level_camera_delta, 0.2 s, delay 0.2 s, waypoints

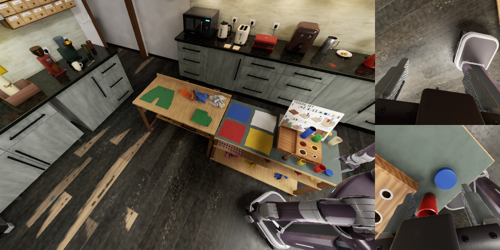R 1190 1160 372, 0 100 0, 41 0 -91, 78. L 351 949 39, 0 100 0, 88 0 47, 94. Base. Camera 1286, -2 82 57, 100 3 0

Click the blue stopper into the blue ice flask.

R495507476500510500501 L500500500 B500500500
